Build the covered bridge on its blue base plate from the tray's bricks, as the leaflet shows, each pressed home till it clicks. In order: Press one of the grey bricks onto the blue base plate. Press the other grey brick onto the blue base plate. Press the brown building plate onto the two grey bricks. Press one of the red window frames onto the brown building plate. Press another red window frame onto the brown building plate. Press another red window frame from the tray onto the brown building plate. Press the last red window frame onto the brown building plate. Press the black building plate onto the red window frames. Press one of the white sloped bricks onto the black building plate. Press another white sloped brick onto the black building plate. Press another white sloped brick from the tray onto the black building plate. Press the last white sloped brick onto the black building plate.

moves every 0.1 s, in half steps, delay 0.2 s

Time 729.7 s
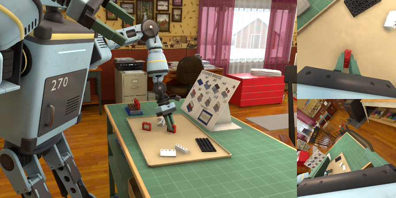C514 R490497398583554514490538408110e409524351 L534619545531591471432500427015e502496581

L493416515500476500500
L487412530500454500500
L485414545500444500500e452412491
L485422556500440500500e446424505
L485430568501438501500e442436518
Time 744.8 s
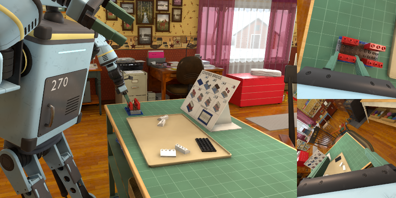C514 R490497398583554514490538408110e409524351 L472612643540591510523501403047e419491629

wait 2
L499500499
hold
L500500500
L501500501499502501500
hold
L500500500500500500500
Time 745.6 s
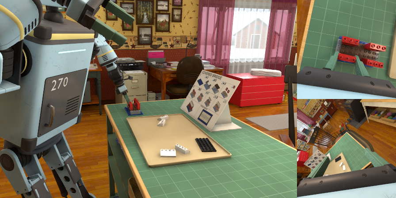C514 R490497398583554514490538408110e409524351 L471612643539591510523501403047e419491629

hold
L500502500
L500506500
L500510500
L500512500
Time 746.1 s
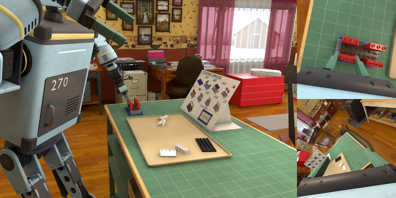C514 R490497398583554514490538408110e409524351 L471612643539591510522501403047e419491629

L500512500500500503500
hold
L500510500
hold
hold
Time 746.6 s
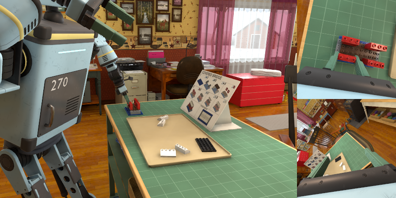C514 R490497398583554514490539408110e409524351 L471613643539591510522501403047e419492630

L500506500
L501502501500500503513
L501500501
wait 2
L499496499
L499478499
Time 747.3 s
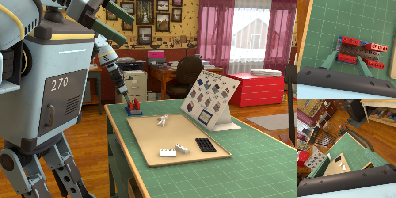C514 R490497398583554514490538408110e409524351 L472613643538592510522501403060e421491630

L501456499
L509432494
L521418488500504497500
L547422471500522489500
L571434456502542482518
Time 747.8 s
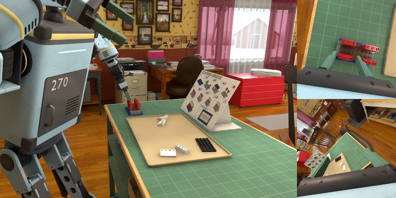C514 R490497398583554514490538408110e409524351 L473601642538592510522501403060e421478624

L583448444500552477500
L590456435497556477500
L594464425495558477500
L593470420493556479500
L591476416493554482500
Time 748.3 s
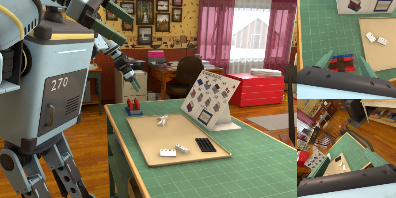C514 R490497398583554514490538408110e409524351 L494585628554583489479501402078e417479624

L589480410493552484500e553542523
L584486406490550487500e565542521
L582490403490548490500
L575494402493544493500
L572498399494542494500
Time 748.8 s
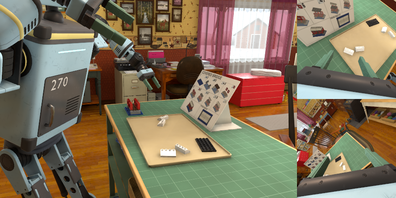C514 R490497398583554514490538408110e409524351 L519580603552573455434500425078e432491630

L568502398496540496500
L565504395497536497500
L561508396499534499500
L556512395500532500500
L555516396504528501500
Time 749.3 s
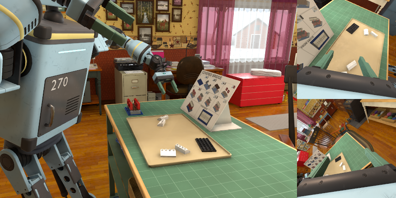C514 R490497398583554514490538408110e409524351 L536580577535569437412500452078e451505630

L555520396507526501500e581628446
L552524396508524500500e587600429
L551528392511522500500e589576416
L546536396513518502500
L545538397516516502500
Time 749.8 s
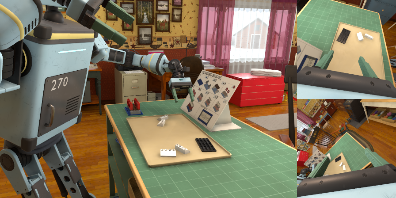C514 R490497398583554514490538408110e409524351 L551585549515572432403500478078e473538618

L544548401518514502500
L541556404520512500500
L536566414517508500500
L530570428514504500500
L519560454
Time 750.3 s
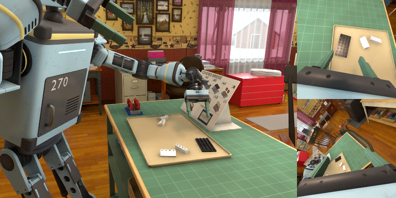C514 R490497398583554514490538408110e409524351 L564597520503582443400500493078e495550590

L509542477503500497500
L503522494
L500508500
hold
hold
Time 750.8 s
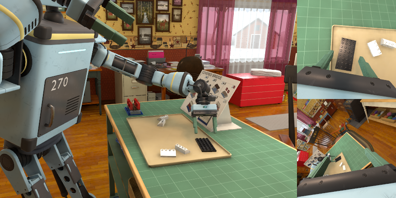C514 R490497398583554514490538408110e409524351 L568610508502586449400500496078e500553574

hold
hold
L499518496
L497538491
L497544489
L499540490
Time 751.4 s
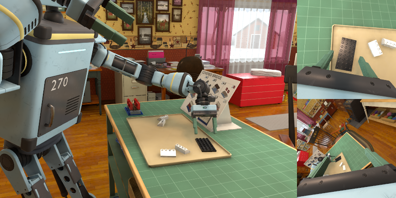C514 R490497398583554514490538408110e409524351 L568612508503586449400500495078e500554574

L497532491
L499524493
L500514497
hold
hold
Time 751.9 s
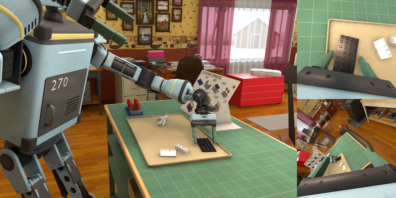C514 R490497398583554514490538408110e409524351 L567622506502586449400500496078e499558569

L500502500500500500460
L500502500500500500460
L500502500500500500460
L501500501500500500460
L501502501500500500490
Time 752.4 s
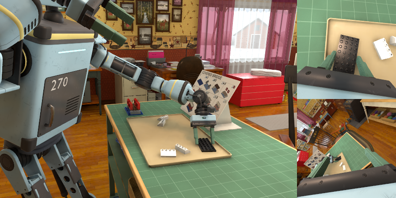C514 R490497398583554514490538408110e409524351 L567622506502586448400500496063e499558569

L501502501500500500490
L500502500500500500490
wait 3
L500472503
L499440507500498500500
L500412525500484500500
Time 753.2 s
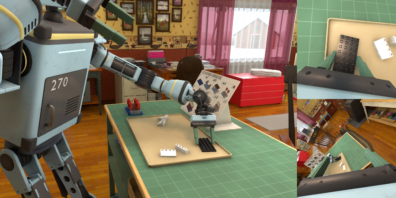C514 R490497398583554514490538408110e409524351 L567622506502586448400500496063e499558569

L498402549500468500500
L495406572499454501500
L489420586499446501500
L483434597499442501500
L476444602499440501500
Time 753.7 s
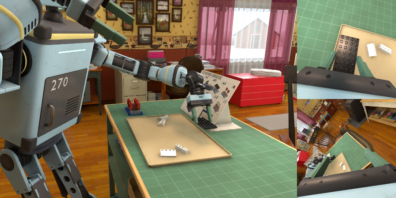C514 R490497398583554514490539408110e409524351 L567596521520586452407501462063e493548594

L469454603500440503500
L464460603500440503500
L459470601499440501500
L456476599500440500500
L452480597501440501500
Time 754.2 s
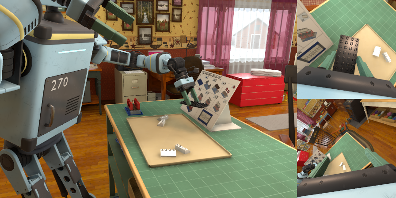C514 R490497398583554514490539408110e409524351 L559584547541585468439500421063e480538614

L451482596500438503500
L448488593499438501500
L445490590500438500500
L442494587501438501500
L442496584500440503500
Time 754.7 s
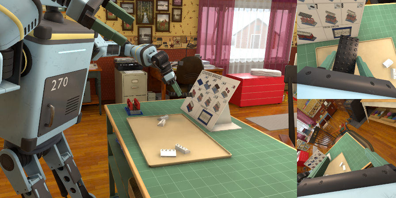C514 R490497398583554514490539408110e409524351 L545579574552585496492500400063e462521627

L443500581500440500500
L441502580500438500500
L440504579500438503500
L440506579501438501500e470478504
L440510576501438501500
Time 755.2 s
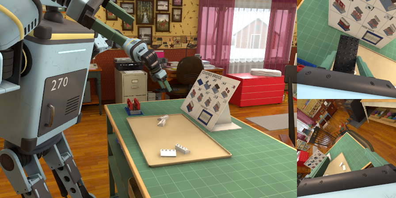C514 R490497398583554514490538408110e409524351 L529578597546585525549499413063e449506631

L440512573500438500500
L440516570500440500500
L441518566501440501500
L443522564501438501500
L446528562500438500500
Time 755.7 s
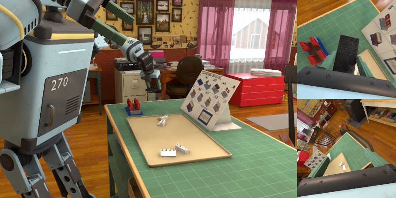C514 R490497398583554514490538408110e409524351 L512581617524585546589499455063e442500631

L448534559500440500500
L451542553500442500500
L459554543500452500500
L467562535500466503500
L481552521500482503500
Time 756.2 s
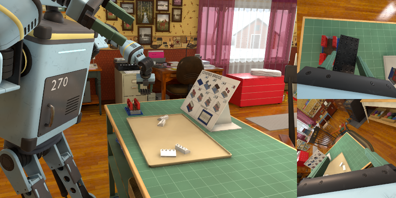C514 R490497398583554514490538408110e409524351 L496593635493585552599499514063e442501632

L493536510500494500500
L499518501
hold
hold
L500500500
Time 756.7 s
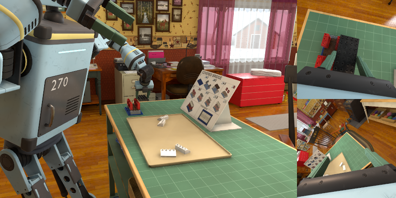C514 R490497398583554514490538408110e409524351 L494601638488585551597500522063e445504632

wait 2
L482502496
L463506494
L455506491
L455506491
L458506491501498501500e484492501
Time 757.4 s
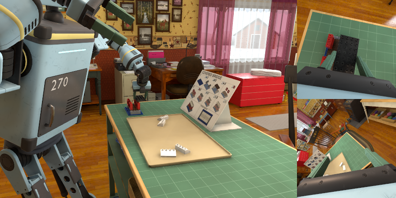C514 R490497398583554514490538408110e409524351 L488602637488585551598500522063e444502632

L463506494
L477508497
L490508498
hold
hold
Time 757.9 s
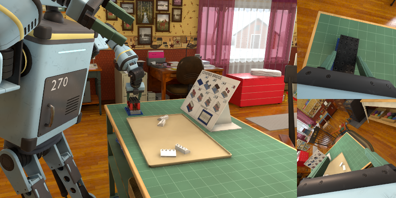C514 R490497398583554514490538408110e409524351 L479604635488585552597500523063e440500632

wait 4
L500500500
hold
L499500501
L500502500
hold
hold
L503502500
L501502501
hold
hold
L500502500
hold
hold
hold
L500504500
L500508500
L500510500
L500512500
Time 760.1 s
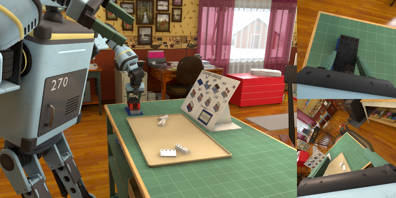C514 R490497398583554514490538408110e409524351 L479604635488585552597500523063e441500632

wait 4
L500506500
L500500500500500500513
hold
hold
hold
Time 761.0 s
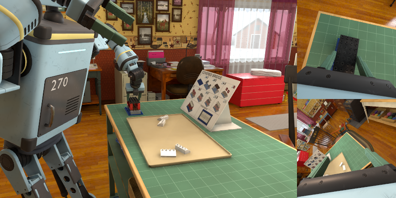C514 R490497398583554514490538408110e409524351 L479604635488584552597500523065e441500632

L500496500
L500486500
L500476503
L498482510497500500500
L497494514
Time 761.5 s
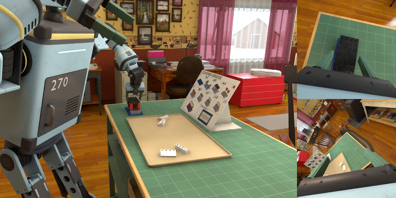C514 R490497398583554514490538408110e409524351 L479603635488584552597500523076e440499631

L497500511
hold
hold
L500500500499500499460
L500500500499500499460
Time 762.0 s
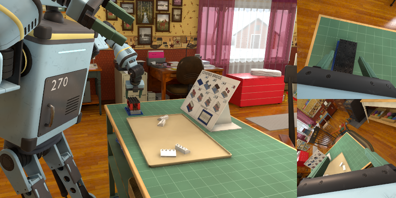C514 R490497398583554514490538408110e409524351 L479601637488585551597500523076e438497631

L500500500500500500460
L500500500500500500460
L500500500500500500460
L500500500500500500467
hold
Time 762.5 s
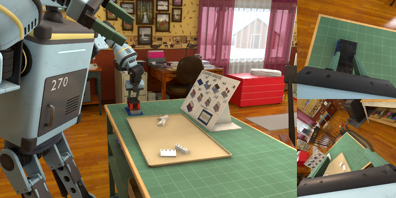C514 R490497398583554514490538408110e409524351 L479601637488585551597500523034e438496631

hold
hold
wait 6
L500504500
L500506500
hold
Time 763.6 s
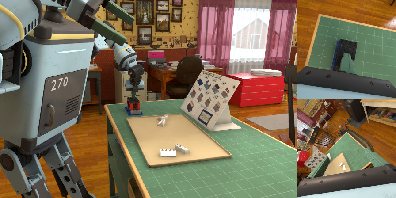C514 R490497398583554514490538408110e409524351 L479601637488585551597500523000e438496631

hold
hold
L500504500
L500508500
L500512500
L500514500
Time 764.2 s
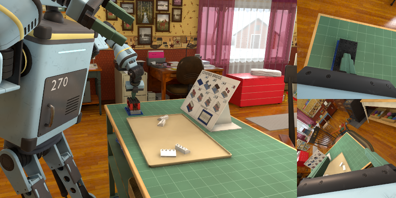C514 R490497398583554514490538408110e409524351 L479602637488585551597500523000e438497631

L500518500
L500522500
L500524500
L500524500
L500522500
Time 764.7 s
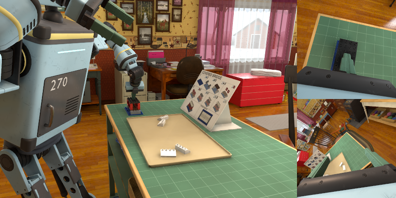C514 R489498397583554514490539408110e409524351 L479603637488585552597500523000e440498631

L500524500
hold
L500524500
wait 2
L500512500
L501498499
L504474487
L512448472
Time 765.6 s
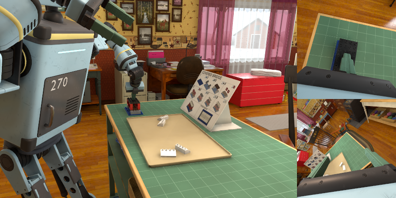C514 R490498398583554514490539408110e409524351 L479603637488585552597500523000e440498631

L525446439500504500500
L538454410499510501540
L548466394499516501540
L549476390500518500540
L549484390500522500534
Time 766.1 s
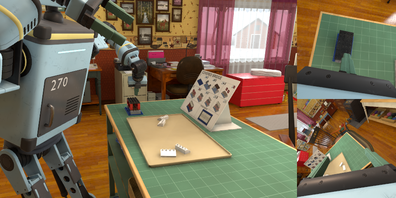C514 R490497398583554514490538408110e409524351 L486591621491586551598500518005e439497631

L549486387500524500500
L551490386500526500500
L549494387499530501500
L539496406499526501500
L531498425500522500500
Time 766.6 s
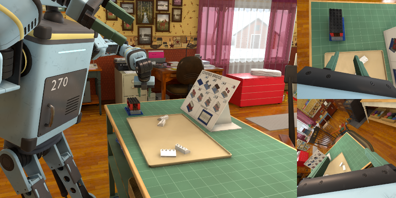C514 R490497398583554514490538408110e409524351 L499587590503586551600500495046e458519629

L528500434500520500500e553542462
L526502427500522500500e561520454
L532502413499530499500e571508441
L534502403497534500500e573508434
L534506391499538501500e572514424
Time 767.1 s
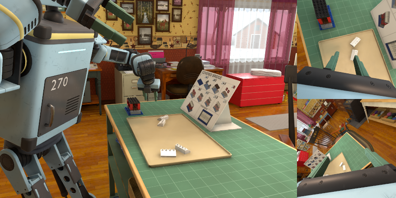C514 R490497398583554514490538408110e409524351 L508586568514586549596500473046e476534617

L534508380499544501500e573500415
L530510376496548501500e570476412
L525514377496552501500e560476413
L524516376497554500500e548492414
L521520376497556503500e535506416
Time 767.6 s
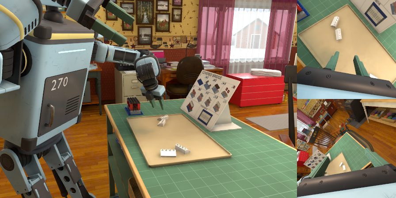C514 R490498398583554514490538408110e409524351 L517588536531587538577500436046e497534595

L516524376497558503500e528510420
L508532377497560503500e522512425
L504538381497562503500e515514432
L501544390497560503500e509516441
L502556405497550503500
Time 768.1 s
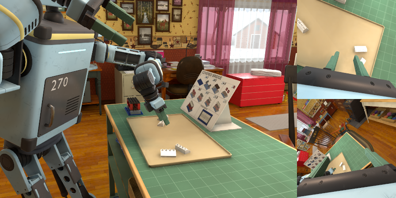C514 R490498398583554514490538408110e409524351 L522595502544588516531501405046e507534571

L504564424497538503500
L505556456497520500500
L503540483497506500500
L501520496
hold
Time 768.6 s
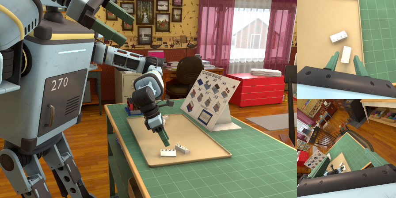C514 R490497398583554514490538408110e409524351 L523609481546589499497501400046e508541557

hold
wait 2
L506516500
L510530499
L510534499
L508530500
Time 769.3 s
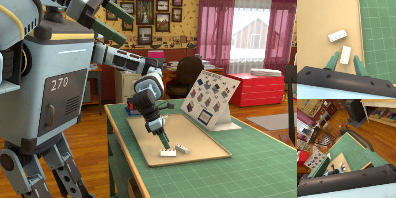C514 R490497398583554514490538408110e409524351 L523612481546589498497500400046e507543557

L506526500500498500500
L504522499e499504493
L503512500
hold
hold
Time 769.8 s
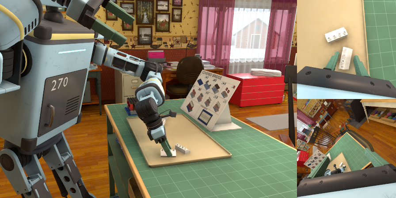C514 R490497398583554514490538408110e409524351 L526620481545589499498500400046e506546555

L500500500500500500460
L500500500500500500460
L500502500500500500460
L500502500500500500469
hold
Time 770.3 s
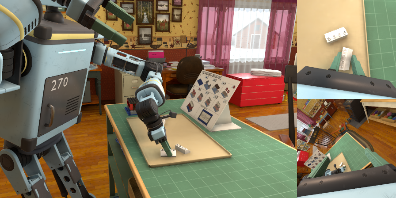C514 R490497398583554514490538408110e409524351 L526620481545589499498500400031e506546555

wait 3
L499472504
L496442516500498500500
L491426551500480500500
L482430587500462500500
L476440607501450501500e495474569
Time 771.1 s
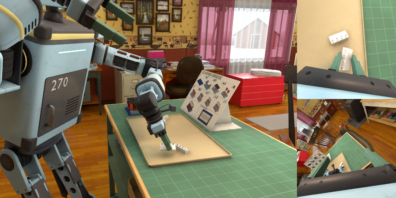C514 R490497398583554514490539408110e409524351 L525612484546589500500500400031e507543557

L473452619501444501500e489478572
L472462623503442500500e482484579
L470470624503444500500e475488580
L469474623501446501500e467486586
L468478624501446501500e459486590
